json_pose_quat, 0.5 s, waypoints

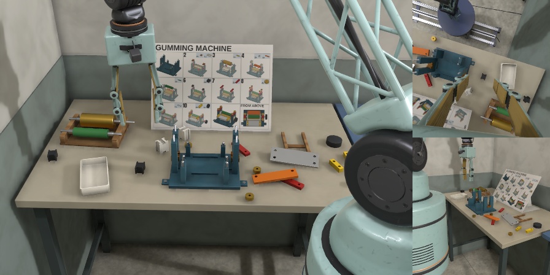R 519 -508 1034, -2 0 -100, 99 16 -2, 78. Base. Camera 319 509 1627, 1 -84 -55, -100 -2 1
{"arm": {"position": [0.519, -0.508, 1.034], "rotation": [0.007, -0.648, -0.762, 0.009], "gripper": 0.078}, "base": [0.000, 0.000, 0.000]}

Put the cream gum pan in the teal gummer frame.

{"arm": {"position": [0.652, -0.489, 0.943], "rotation": [0.002, -0.615, -0.788, -0.001], "gripper": 0.093}}
